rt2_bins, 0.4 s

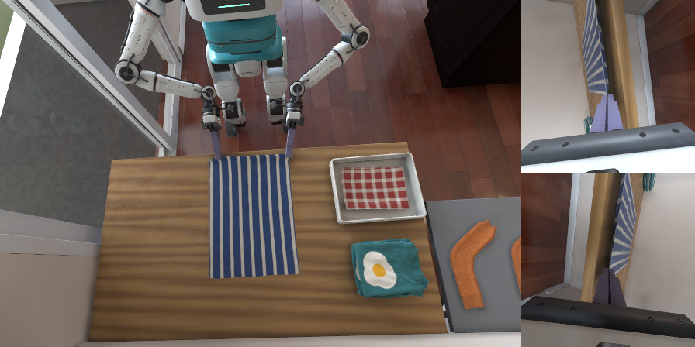R 516 -131 820, 92 8 -37, 37 0 93, 2. L 526 158 822, 91 -18 -37, -37 0 -93, 2. Base. Camera 942 101 1899, -30 -5 -95, 4 100 -7

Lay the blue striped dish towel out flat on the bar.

0 130 128 132 128 128 128 215 129 128 132 128 128 128 213 128 128 128
